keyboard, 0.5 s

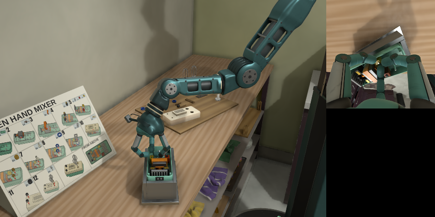R -47 605 852, 1 100 -7, 87 3 50, 16, tips 0 -20 136, 10 6 132, -15 9 136. Base. Camera 702, -1 45 89, 100 1 0

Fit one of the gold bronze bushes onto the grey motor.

> r22 z3 index 6 3 4
